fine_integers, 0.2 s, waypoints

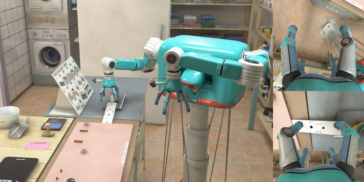R 53 -554 122, 0 -1 -100, -94 34 0, 102, tips 0 -58 123, 57 0 123, 0 57 123, -58 0 123. L 418 24 329, 0 0 -100, 0 -100 0, 126, tips 0 73 123, 73 0 123, 0 -73 123, -73 0 123. Base. Camera 1643 570 902, -81 -47 -35, -51 86 0
5350,-55401,12224,17967,-25722,54,10174,0,-5771,12317,5704,0,12298,0,5742,12312,-5753,0,12325,41833,2413,32918,31412,3,-17,12610,0,7271,12312,7280,0,12308,0,-7279,12309,-7280,0,12308,0,0,0

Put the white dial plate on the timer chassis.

6260,-55063,9569,18003,-25755,90,10182,0,-5737,12304,5747,0,12291,0,5805,12317,-5795,0,12318,41817,2413,32939,31416,2,-39,12610,0,7274,12311,7281,0,12308,0,-7281,12307,-7280,0,12308,3,-3,-2
